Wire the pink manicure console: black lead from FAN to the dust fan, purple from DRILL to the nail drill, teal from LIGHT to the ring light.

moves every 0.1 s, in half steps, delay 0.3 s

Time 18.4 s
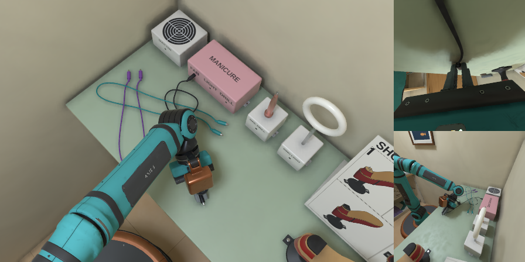C567 R502743302526568432593500536011

R496492499
R497482501500498500500
R496466511500492500500
R493452523500482500500
R486442542500472500500
R482442556500462500500
R479452570500456500500
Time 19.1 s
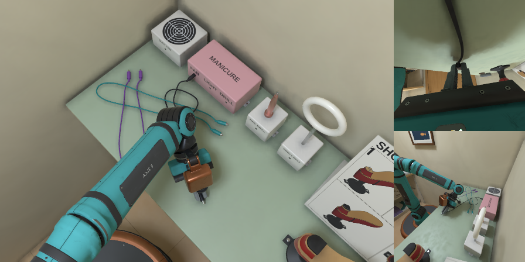C567 R501739303528568432592500538011

R475464580500454500500
R472480589501454498500
R471490594501454498500
R469498595503452500500
R468500596501452501500
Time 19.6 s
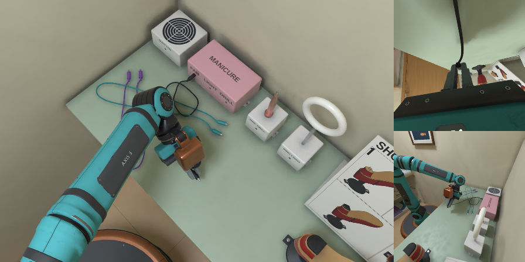C567 R497729317546568443577501564011

R468500598501452502500
R466498599503452500500
R466498601502452499500
R466498599502452499500
R465500600502452499500
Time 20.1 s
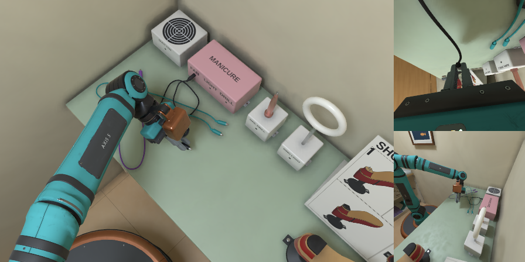C567 R490729339563568463550501587011

R465500599503452501500
R465500599502452501500
R462500599502452500500
R464500599502452500500
R461498600502452500500
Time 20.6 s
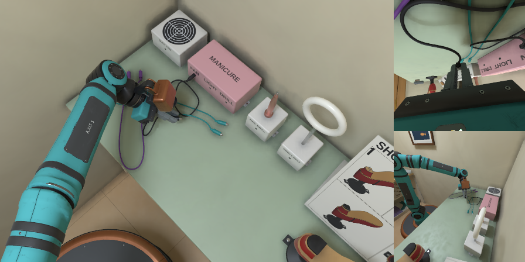C567 R484729359572568485519501598011

R461498601502452500500
R462498601502452500500
R461498601502452500500
R461500600502452500500
R464504600502452501500
